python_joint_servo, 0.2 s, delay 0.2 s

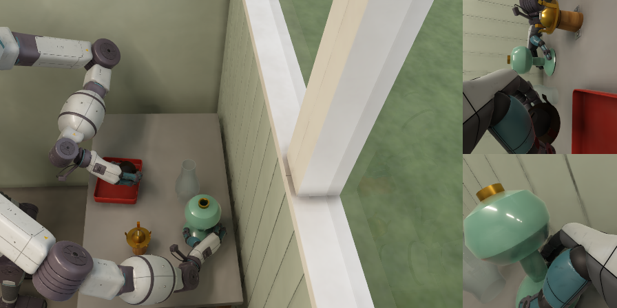R joints 94 35 -121 61 -145 -40 -73, 808 -116 771, -18 85 -49, 95 28 14, 81, tips 30 8 154, 30 104 155, 9 116 154. L joints 84 35 -105 133 -8 -104 44, 532 65 868, 51 57 -65, -78 62 -7, 73, tips 21 -10 153, 30 -105 154, 6 -101 154. Torso joints 483. Base. Camera 716 -1026 2292, 11 64 -76, 99 -5 10
right.servo_j([1.645, 0.618, -2.105, 1.067, -2.527, -0.692, -1.277])
right.gripper.move(0.081)
right.move_thumb(0.030, 0.008, 0.154)
right.move_index(0.030, 0.104, 0.155)
right.move_middle(0.009, 0.116, 0.154)
left.servo_j([1.458, 0.605, -1.834, 2.328, -0.144, -1.815, 0.768])
left.gripper.move(0.073)
left.move_thumb(0.021, -0.010, 0.153)
left.move_index(0.030, -0.105, 0.154)
left.move_middle(0.006, -0.101, 0.154)
torso.move(0.483)
base.move(0.000, 0.000, 0.000)

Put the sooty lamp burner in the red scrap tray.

right.servo_j([1.638, 0.609, -2.113, 1.052, -2.529, -0.691, -1.270])
right.gripper.move(0.066)
right.move_thumb(0.022, 0.013, 0.154)
right.move_middle(0.006, 0.109, 0.154)
left.servo_j([1.414, 0.630, -2.048, 2.319, -0.370, -1.818, 0.721])
left.gripper.move(0.058)
left.move_thumb(0.022, -0.026, 0.152)
left.move_index(0.029, -0.092, 0.154)
left.move_middle(0.006, -0.099, 0.153)
